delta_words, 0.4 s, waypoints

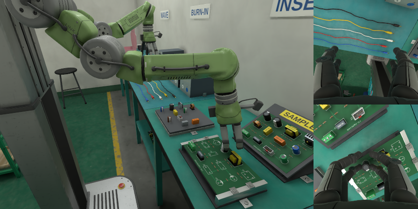R 228 360 440, 23 97 -6, -24 0 -97, 17, tips 18 -16 146, 18 16 146, -18 17 147, -18 -17 147. L -52 211 1074, -1 100 0, 46 0 -89, 126, tips 18 74 147, 18 -74 147, -18 -74 147, -18 74 147. Base. Camera 1227, -1 44 90, 100 3 0

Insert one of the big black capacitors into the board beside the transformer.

R down 2 open 4t500497500i500503500m500496498r500504499 L right 0 B500500500
